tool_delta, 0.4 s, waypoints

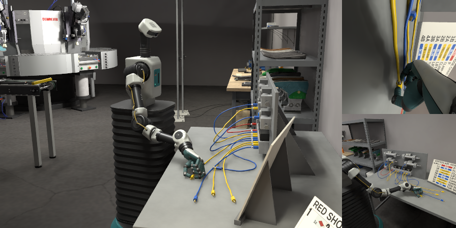R 85 647 1516, -30 61 -73, 94 5 -34, 6, tips 18 32 106, 18 63 107, 6 43 74, -10 40 66, -22 39 59. Base. Camera 651, 0 22 97, 100 1 0

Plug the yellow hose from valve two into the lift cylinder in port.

R502498502501500500496t500504499i500495499m500500500r500500499l501500499 B500500500
